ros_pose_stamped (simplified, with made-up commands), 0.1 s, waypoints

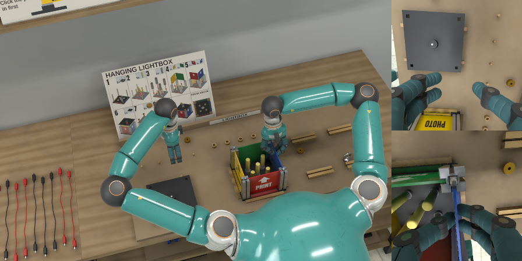R 416 -57 133, -6 -7 -100, -2 -100 7, 0, tips 0 -8 145, 12 6 146, -12 7 146. L 455 304 207, 0 0 -100, 100 1 0, 40, tips 0 29 146, 12 -28 146, -12 -28 147. Base. Camera -558 350 1549, 63 -8 -77, -22 -97 -8
right_pose: {position: {x: 0.4161, y: -0.0572, z: 0.1328}, orientation: {x: 0.999, y: -0.009, z: -0.031, w: 0.034}}
right_gripper: {position: 0.0000}
right_thumb: {thumb_x: 0.0000, thumb_y: -0.0082, thumb_z: 0.1448}
right_index: {index_x: 0.0115, index_y: 0.0063, index_z: 0.1462}
right_middle: {middle_x: -0.0115, middle_y: 0.0072, middle_z: 0.1459}
left_pose: {position: {x: 0.4547, y: 0.3039, z: 0.2074}, orientation: {x: 0.704, y: 0.711, z: 0.001, w: 0.001}}
left_gripper: {position: 0.0396}
left_thumb: {thumb_x: 0.0000, thumb_y: 0.0291, thumb_z: 0.1456}
left_index: {index_x: 0.0115, index_y: -0.0275, index_z: 0.1464}
left_middle: {middle_x: -0.0115, middle_y: -0.0276, middle_z: 0.1468}
base: {forward: 0.0000, left: 0.0000, turn_left: 0.000}

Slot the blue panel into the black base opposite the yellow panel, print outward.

right_pose: {position: {x: 0.4161, y: -0.0572, z: 0.1268}, orientation: {x: 0.999, y: -0.009, z: -0.030, w: 0.030}}
right_thumb: {thumb_x: 0.0000, thumb_y: 0.0059, thumb_z: 0.1376}
right_index: {index_x: 0.0115, index_y: -0.0047, index_z: 0.1414}
right_middle: {middle_x: -0.0115, middle_y: -0.0025, middle_z: 0.1416}
left_pose: {position: {x: 0.4545, y: 0.3040, z: 0.2068}, orientation: {x: 0.703, y: 0.711, z: -0.005, w: 0.001}}
left_gripper: {position: 0.0403}
left_thumb: {thumb_x: 0.0000, thumb_y: 0.0295, thumb_z: 0.1456}
left_index: {index_x: 0.0115, index_y: -0.0276, index_z: 0.1463}
left_middle: {middle_x: -0.0115, middle_y: -0.0277, middle_z: 0.1467}
base: {forward: 0.0001, left: -0.0002, turn_left: 0.000}
